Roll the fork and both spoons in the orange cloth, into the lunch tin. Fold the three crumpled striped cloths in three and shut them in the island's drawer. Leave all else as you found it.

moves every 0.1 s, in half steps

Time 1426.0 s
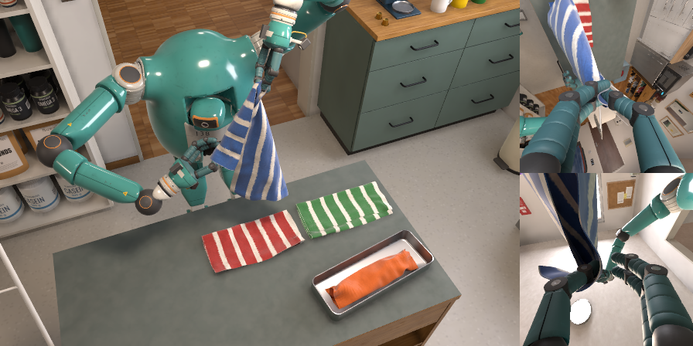C550 R465727465577463552444500583014t500484645i512515646m488515646e353731464 L497675466473581449530456415000t500500644i512497647m488495647e546665552

hold
hold
hold
hold
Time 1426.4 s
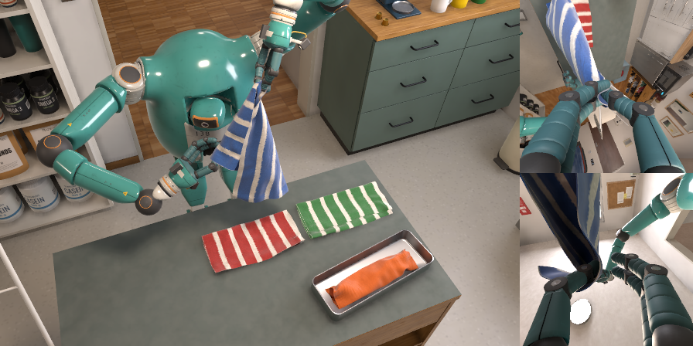C550 R465727465577463552444500583014t500484645i512515646m488515646e353731464 L497675466473581449530456415000t500500644i512497647m488495647e546665552

hold
hold
hold
hold
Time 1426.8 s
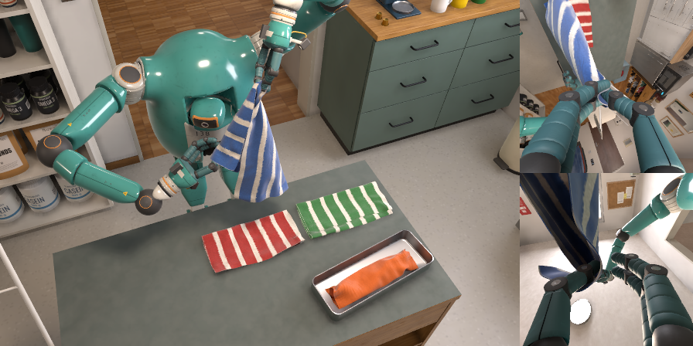C550 R465727465577463552444500583014t500484645i512515646m488515646e353731464 L497675466473581449530456415000t500500644i512497647m488495647e546665552

hold
hold
hold
hold
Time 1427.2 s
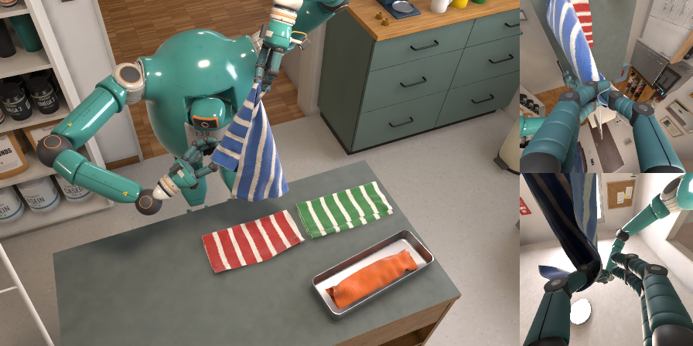C550 R465727465577463552444500583014t500484645i512515646m488515646e353731464 L497675466473581449530456415000t500500644i512497647m488495647e546665552

hold
hold
hold
hold
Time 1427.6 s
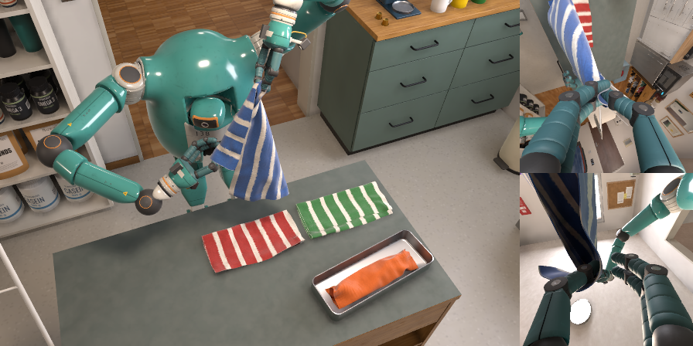C550 R465727465577463552444500583014t500484645i512515646m488515646e353731464 L497675466473581449530456415000t500500644i512497647m488495647e546665552

hold
hold
hold
hold
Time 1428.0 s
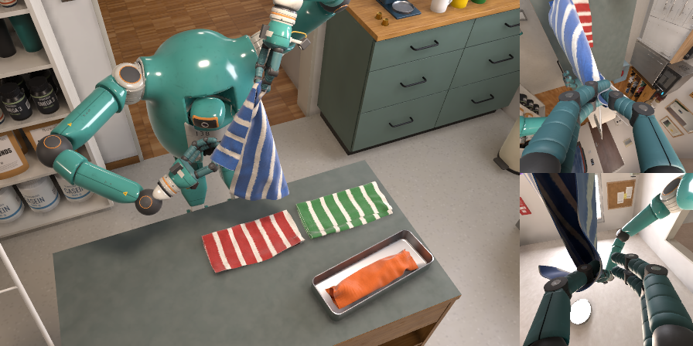C550 R465727465577463552444500583014t500484645i512515646m488515646e353731464 L497675466473581449530456415000t500500644i512497647m488495647e546665552

hold
hold
hold
hold
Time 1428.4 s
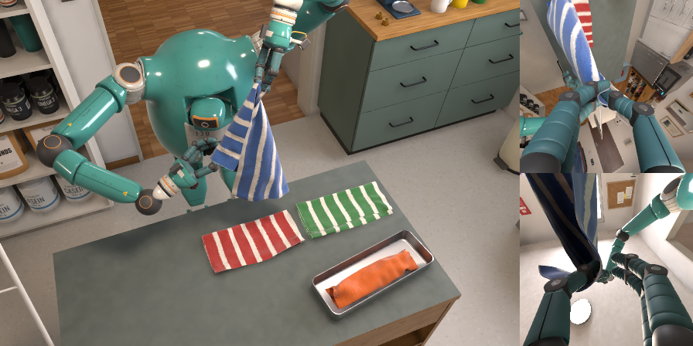C550 R465727465577463552444500583014t500484645i512515646m488515646e353731464 L497675466473581449530456415000t500500644i512497647m488495647e546665552

hold
hold
hold
hold
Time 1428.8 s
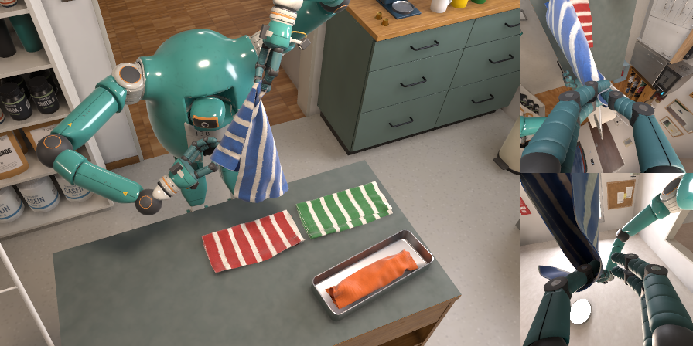C550 R465727465577463552444500583014t500484645i512515646m488515646e353731464 L497675466473581449530456415000t500500644i512497647m488495647e546665552

hold
L500500500504486509500
L500500500509472517500e494492509
L500498500512464522500
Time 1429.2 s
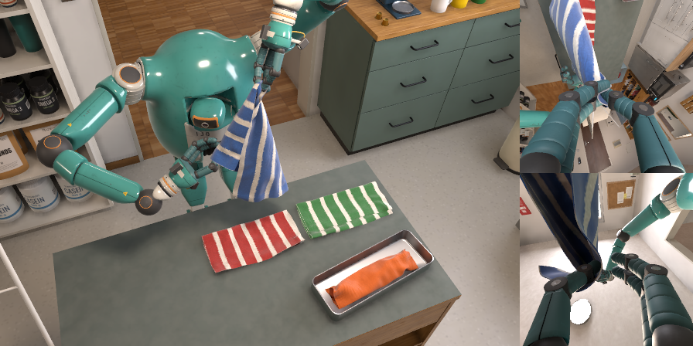C550 R465727465577463552444500583014t500484645i512515646m488515646e353731464 L497675466473582449545463418000t500500644i512497647m488495647e546664553

L500500500513460524500
L500498500513458526500
L500500500516456528500
L500500500516452530500
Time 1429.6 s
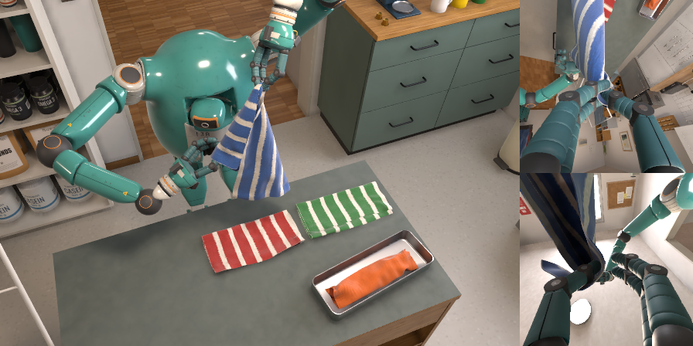C550 R465727465577463552444500583014t500484645i512515646m488515646e353731464 L497675466474582449574483435000t500500644i512497647m488496647e544662554

L500500500516450531500
L500500500517448533500
L500500500517448533500
L500500500519448533500
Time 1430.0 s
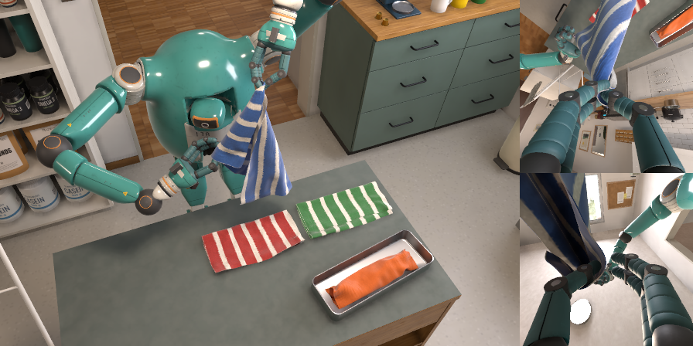C550 R465727465577463552444500583014t500484645i512515646m488515646e353731464 L497675466473581449594511468000t500499644i512497647m488496647e543661556

L500500500519446533500
L500500500517444533500e498496502
L500500500517446533500
L502500502517448535500
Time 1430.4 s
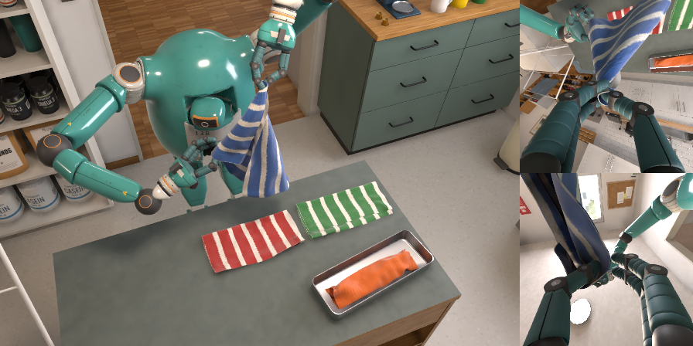C550 R465727465577463552444500583014t500484645i512515646m488515646e353731464 L497675466473581448592537510000t500499644i512497647m488496647e542660557

L502502500519450533500
L500498500516452530500
L498498500516452530500
L500500500516456528500
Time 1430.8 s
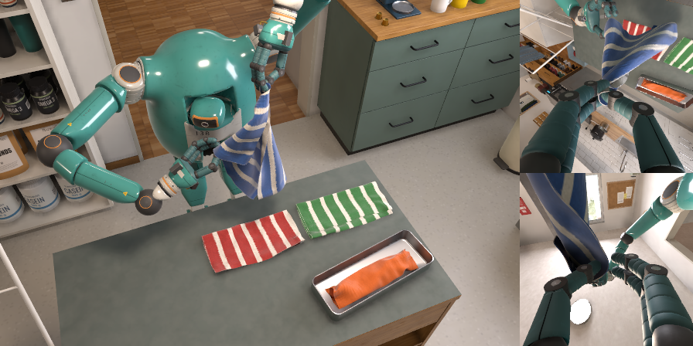C550 R465727465577463552444500583014t500484645i512515646m488515646e353731464 L497675466473582449572552546000t500499644i512497647m488496647e541659558

L500500500513460526500
L500500500512464522500
L500500500510468518500
L500500500506480511500
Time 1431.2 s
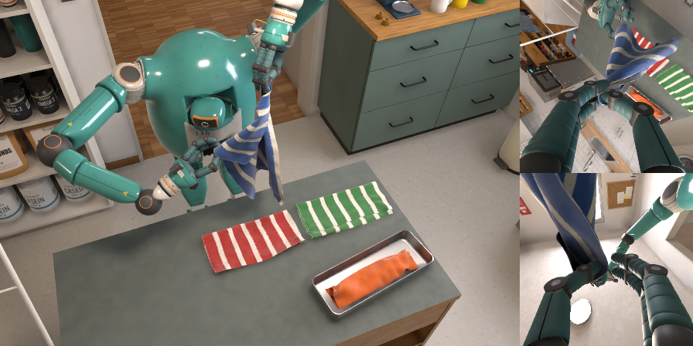C550 R465727465577463552444500583014t500484645i512515646m488515646e353731464 L497675466474581448549557566000t500499644i512496648m488496647e540657559

Le495496505
hold
hold
hold
